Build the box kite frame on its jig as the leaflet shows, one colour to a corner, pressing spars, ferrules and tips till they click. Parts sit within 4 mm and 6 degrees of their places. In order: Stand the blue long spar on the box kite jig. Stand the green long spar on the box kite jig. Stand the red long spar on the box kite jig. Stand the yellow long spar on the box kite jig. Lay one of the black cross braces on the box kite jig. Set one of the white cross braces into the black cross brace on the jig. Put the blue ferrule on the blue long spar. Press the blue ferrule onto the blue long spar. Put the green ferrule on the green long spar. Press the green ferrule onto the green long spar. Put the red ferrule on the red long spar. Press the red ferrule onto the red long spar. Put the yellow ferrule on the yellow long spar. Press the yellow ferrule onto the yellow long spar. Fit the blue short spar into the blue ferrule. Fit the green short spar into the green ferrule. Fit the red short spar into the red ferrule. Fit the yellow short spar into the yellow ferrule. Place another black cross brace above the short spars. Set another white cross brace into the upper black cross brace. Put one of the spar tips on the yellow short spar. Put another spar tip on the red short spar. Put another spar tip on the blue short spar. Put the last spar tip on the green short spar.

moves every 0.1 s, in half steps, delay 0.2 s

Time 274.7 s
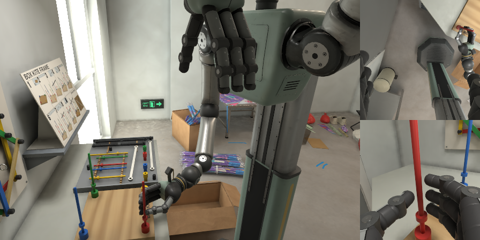C522 R474637397434500425425500566011t500485645i523514646m500513647r477513647e539595514 L512516343501600500453500588126t500576645i523426647m500426647r477426647e588440339

Rt500504500i500495500m500495500r500494500
Rt500499500i500495500m500497500r500500499
Rt500505498i500498499m500497499r500497499
Rt500514493i500494497m500493496r500492496
Rt500523488i500491495m500489495r500488495
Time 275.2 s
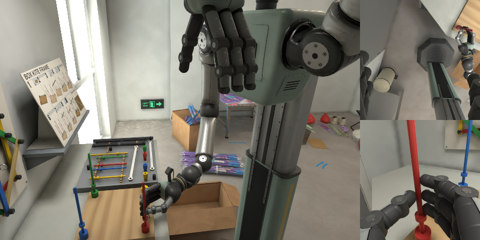C522 R474637397434500425425500566005t500485646i523508647m500509647r477509647e539595514 L512516343501600500453500588126t500576645i523426647m500426647r477426647e588440339

Rt500525487i500489495m500488494r500486494
hold
Rt500523488i500488495m500487494
hold
hold
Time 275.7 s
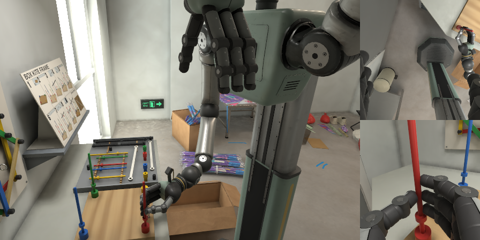C522 R474637397434500425425500566002t500488644i523508646m500508646r477508647e539595514 L512516343501600500453500588126t500576645i523426647m500426647r477426647e588440339

Rt500524487i500487494m500486494r500485493
Rt500525486i500486493m500485493
R502506502
R502512502
R502518502r500484492
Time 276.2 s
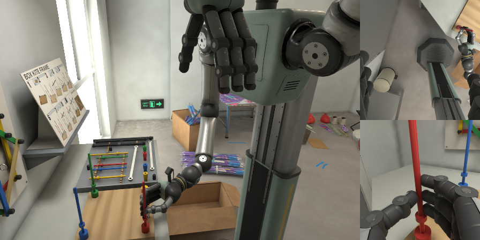C522 R474637397434500425425500566002t500489644i523508646m500508647r477508647e539595513 L512516343501600500453500588126t500576645i523426647m500426647r477426647e588440339

R503522504
R503514504
R503506504
R503500504
R503496504502498500500
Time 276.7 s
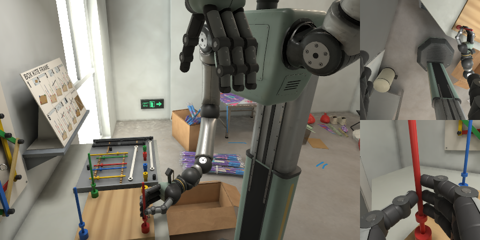C522 R474638397434499425425500566001t500489644i523508646m500508647r477508647e539595513 L512516343501600500453500588126t500576645i523426647m500426647r477426647e587440339

R503496504
Rr500485493
R502496502
hold
Rt500519490i500489495m500489495r500489495
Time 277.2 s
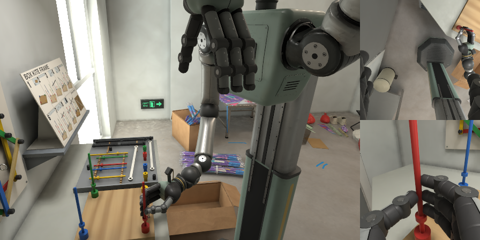C522 R474637397434500424424500566001t500489644i523509646m500508647r477508647e539595514 L512516343501600500453500588126t500576645i523426647m500426647r477426647e588440339

R505496503t500507497i500496498m500496498r500496498
Rt500499500i500501500m500501500r500501500
R505496505
R510496510t500499500
R520498523t500499500i500500499m500500499r500500499
R527500536500504498500t500497500i500502500m500502500r500502500
R512500555507526495500i500504500m500505500r500505500e547492512
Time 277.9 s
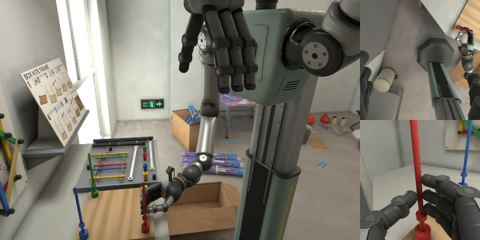C522 R476637399435500424424500565005t500487644i523510647m500510647r477510647e540594516 L512516343501600500453500588126t500576645i523426647m500426647r477426647e588440339

R488500569516548489500m500504500r500504500e570494492
R469502587525556481500e569492488
R453502600531554478500t500499501
R443504604534548476500
R437504605534546474500
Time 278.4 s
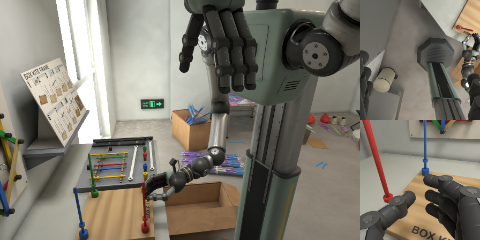C522 R471638420412520456454494589012t500484644i523514647m500514647r477514647e555592517 L512516343501600500453500588126t500576645i523426647m500426647r477426647e588440339

R435504605534542472500e509504472
R432504606533538470500e492508469
R433504601529532470500e482510467
R435504603529528468500e472514466
R435502605525524467500e459514473
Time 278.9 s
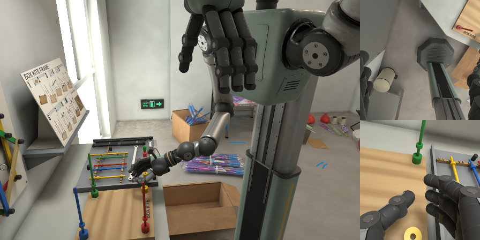C522 R453640450414551500484473595013t500484645i523514647m500515647r477514647e556593511 L512516343501600500453500588126t500576645i523426647m500426647r477426647e588440339

R432502606520520466500e445514475
R432504606516516463500e432512482
R433504605511514459500e421510488
R432504608505512459500e410506496
R432504608500510457500e399500504
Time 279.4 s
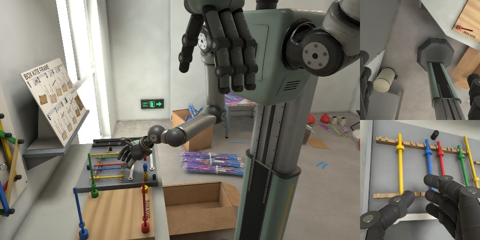C522 R435642479438574524489461591013t500484645i523514647m500515647r477514647e541596506 L512516343501600500453500588126t500576645i523426647m500426647r477426647e588440339

R433506605494510456500e396492506
R430506608490510455500
R432512606481512453500
R437516601473512452500
R458518572469510463500
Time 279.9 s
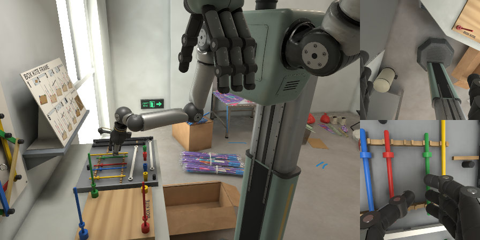C522 R416645508477595522483474595013t500484645i523514647m500515647r477514647e512593506 L512516343501600500453500588126t500576645i523426647m500426647r477426647e588440339

R479518540471506475500
R495516515479504485500
R501510506489502494500
R502508502496500499500
R502504500
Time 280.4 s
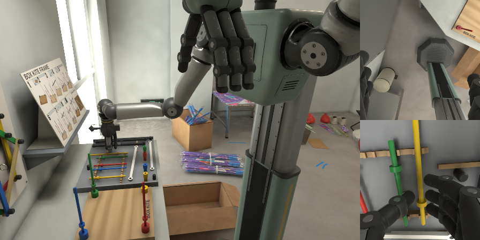C522 R410650519500600500485500599013t500484645i523514647m500515647r477514647e494586500 L511516344501600500453500588126t500576645i523426647m500426647r477426647e588440339

R502502500
hold
hold
hold
hold
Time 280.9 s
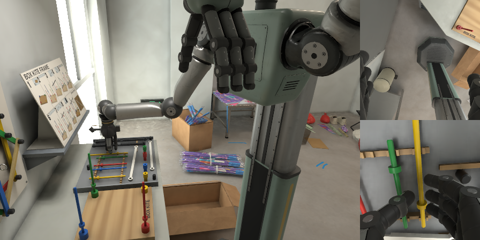C522 R410651519500600500485500599013t500484645i523514647m500515647r477514647e494586500 L512516344501600500453500588126t500576645i523426647m500426647r477426647e588440339

hold
hold
R504498497
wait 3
R501514504
R499530504
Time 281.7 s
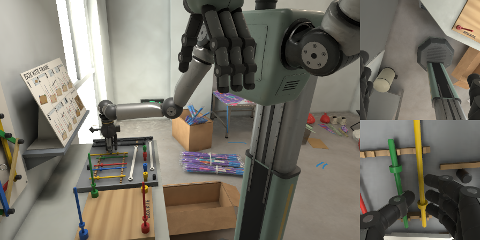C522 R410651518500600500485500599013t500484645i523514647m500515647r477514647e494587500 L512516343501600500453500588126t500576645i523426647m500426647r477426647e588440339

R498528502
R500514500
R502504500
hold
hold
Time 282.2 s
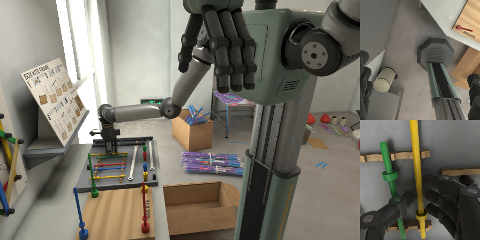C522 R410657519500600500485500599013t500484645i523514647m500515647r477514647e493586497 L511516343501600500453500588126t500576645i523426647m500426647r477426647e588440339

hold
Rt500502500i500498500m500498500r500498500
Rt500506500i500495500m500495500r500495500
Rm500495500r500495500
Rt500506500i500495500m500495500r500495500
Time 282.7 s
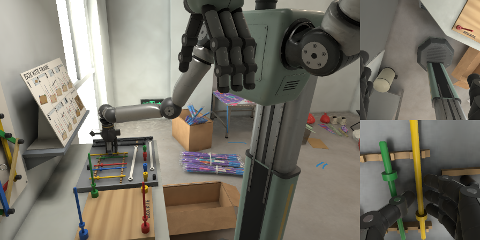C522 R410657519500600500485500599007t500487645i523512647m500512647r477512647e493586497 L512516343501600500453500588126t500576645i523426647m500426647r477426647e588440339

Rt500501500i500499500m500497500r500494500
Rt500505498i500497499m500497499r500497499
Rt500513494i500493497m500494497r500494497
Rt500520489i500489495m500490495r500490495
Rt500521489i500489495m500489495r500489495
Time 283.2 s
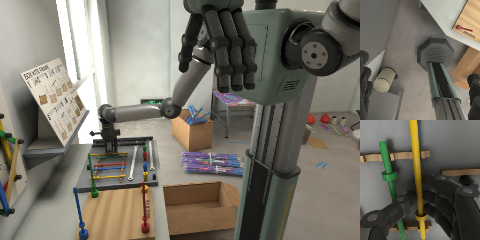C522 R410657519500600500485500599004t500489645i523510647m500510647r477510647e493586497 L512516344501600500453500588126t500576645i523426647m500426647r477426647e588440339

Rt500521489i500488495m500489495r500489495
hold
hold
R502488500
R502476500500502500500
R503462493499512504500
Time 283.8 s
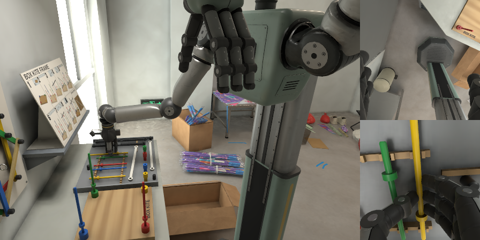C522 R410656519500600500485500599002t500490645i523510647m500510647r477509647e493586497 L512516344501600500453500588126t500576645i523426647m500426647r477426647e588440339

R507448482500522510500
R516438454501532518500
R524432420500536524500
R531438401503530528500
R536446396503522530500
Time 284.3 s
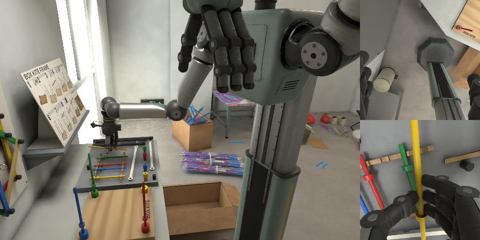C522 R412642509487599501507500600002t500490645i523510647m500510646r477509647e503591499 L512516344501600500453500588126t500576645i523426647m500426647r477426647e588440339

R547452398504510532500e571518534
R560456402504500536500e580514549
R571460410505488540500e588508549
R580462413503480542500e598504537
R585464418502472544500e639502504
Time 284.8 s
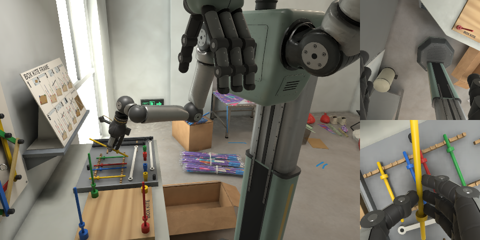C522 R428628479452588506512500599002t500490645i523510647m500510646r477509647e524595511 L512516343501600500453500588126t500576645i523426647m500426647r477426647e588440339

R590466421500466547500e666490509
R587466432498464547500e644464558
R588472434495458550500e607444601
R579482441488456549500e564436621
R570492451484456546500e525436619
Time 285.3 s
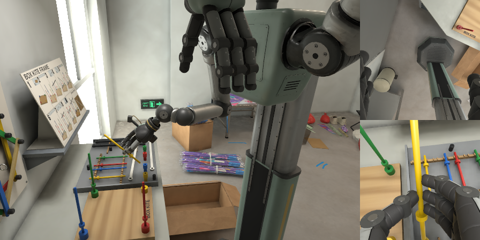C522 R449619460423562487482499598002t500490645i523510647m500510646r477509647e559588524 L512516343501600500453500588126t500576645i523426647m500426647r477426647e588440339

R560500459481454544500
R549508465479452542500
R540518475475452541500
R529524483472452537500
R519524493477460529500
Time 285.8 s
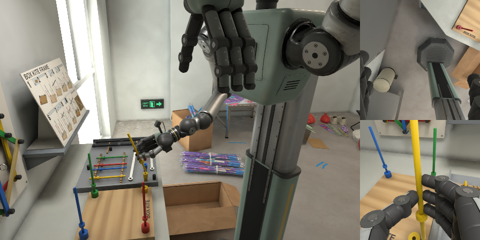C522 R464619448419523446444500583002t500490645i523510647m500510646r477509647e557575549 L512516343501600500453500588126t500576645i523426647m500426647r477426647e587440339

R508522499482470522500
R504520501488480514500
R502518502493488507500
R502512500
R502506500
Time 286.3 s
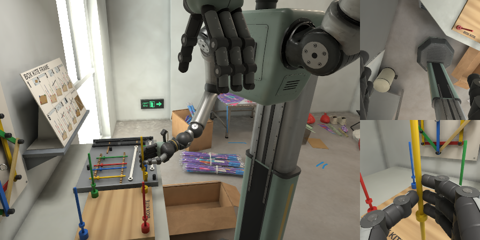C522 R467624446434500425425500566002t500490645i523510647m500510646r477509647e547575552 L512516343501600500453500588126t500576645i523426647m500426647r477426647e588440339

Rt500519490r500488494
R500500502
hold
hold
hold
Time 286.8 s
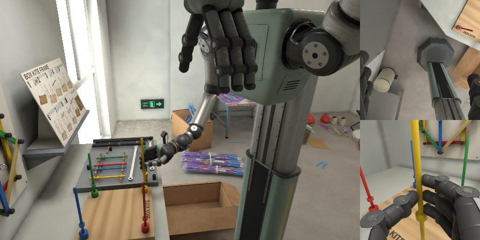C522 R467625446434500425425500566002t500490645i523510647m500509646r477509646e547575552 L512516343501600500453500588126t500576645i523426647m500426647r477426647e588440339

hold
R507518503500500502500
R509534504501500504500
R504530501
R499518496
R497510496
